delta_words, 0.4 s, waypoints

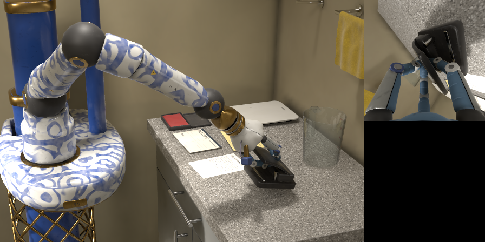R 230 697 1387, 68 69 25, -62 35 71, 4, tips 0 -9 144, 12 7 147, -7 2 142. Camera 799, 0 39 92, 100 1 0

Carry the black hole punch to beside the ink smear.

R left 14 down 30 near 27 cw 2 close 4t500504497i486492492m505499497
